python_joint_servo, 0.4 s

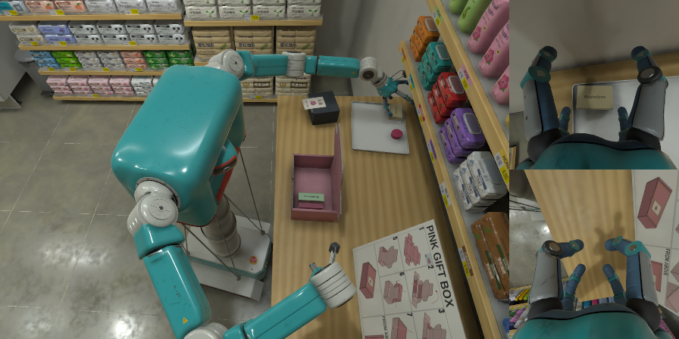R joints 57 60 -40 99 -90 96 -87, 473 -281 1032, 0 22 -98, 69 -70 -16, 44, tips 0 -29 123, 29 0 123, 0 29 123, -29 0 123. L joints 40 53 -21 56 -121 41 -48, 676 552 946, 78 4 -63, 47 -69 54, 126, tips 0 69 123, 69 0 123, 0 -70 123, -70 0 123. Torso joints 492. Base. Camera 388 -497 1891, -19 51 -84, 96 27 -5
right.servo_j([0.995, 1.052, -0.690, 1.727, -1.567, 1.683, -1.525])
right.gripper.move(0.044)
right.move_thumb(0.000, -0.029, 0.123)
right.move_index(0.029, 0.000, 0.123)
right.move_middle(0.000, 0.029, 0.123)
right.move_ring(-0.029, 0.000, 0.123)
left.servo_j([0.703, 0.918, -0.375, 0.976, -2.115, 0.707, -0.829])
left.gripper.move(0.126)
left.move_thumb(0.000, 0.069, 0.123)
left.move_index(0.069, 0.000, 0.123)
left.move_middle(0.000, -0.070, 0.123)
left.move_ring(-0.070, 0.000, 0.123)
torso.move(0.492)
base.move(0.000, 0.000, 0.000)

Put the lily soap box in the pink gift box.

right.servo_j([0.995, 1.052, -0.691, 1.726, -1.567, 1.683, -1.526])
right.gripper.move(0.045)
right.move_index(0.030, 0.000, 0.123)
right.move_ring(-0.030, 0.000, 0.123)
left.servo_j([0.755, 0.874, -0.388, 0.866, -2.089, 0.678, -0.901])
left.gripper.move(0.115)
left.move_thumb(0.000, 0.063, 0.125)
left.move_index(0.060, 0.000, 0.126)
left.move_middle(0.000, -0.061, 0.126)
left.move_ring(-0.061, 0.000, 0.126)
